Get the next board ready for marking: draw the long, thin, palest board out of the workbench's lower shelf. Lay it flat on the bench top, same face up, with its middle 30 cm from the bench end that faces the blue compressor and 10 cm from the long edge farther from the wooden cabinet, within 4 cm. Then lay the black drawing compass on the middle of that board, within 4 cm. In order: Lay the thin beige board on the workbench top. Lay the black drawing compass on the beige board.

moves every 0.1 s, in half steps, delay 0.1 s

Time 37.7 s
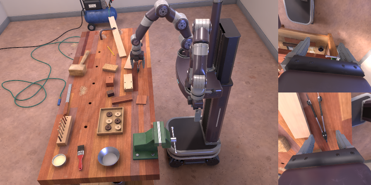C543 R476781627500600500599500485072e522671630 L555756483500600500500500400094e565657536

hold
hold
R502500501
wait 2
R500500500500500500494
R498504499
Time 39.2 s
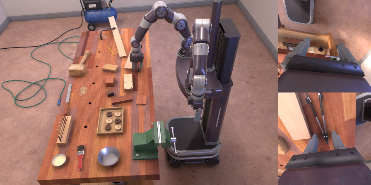C543 R475786626500600500599500485041e519674630 L555756483500600500500500400094e565657536

R502510501500500500496
R502510501
R502510501
R502498501
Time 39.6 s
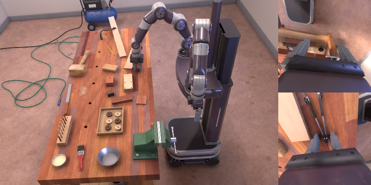C543 R475787626500600500599500485037e518675630 L555756483500600501500501400094e565657536

hold
hold
R500500500
hold
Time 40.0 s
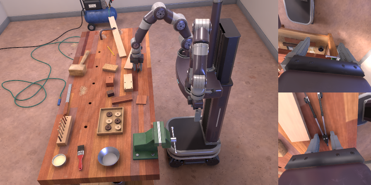C543 R475787626500600500599500485037e518675630 L555756483500600500500500400094e565657536

hold
R500498500500500500494
hold
R502500501499500502494
R502500501
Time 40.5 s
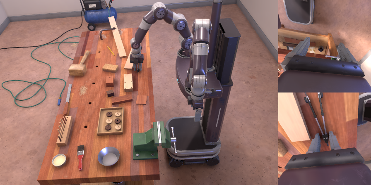C543 R475787626500600500599500485025e518675629 L555756483500600501500501400094e565657536

R502500501500500500494
hold
R502500501500500500494
hold
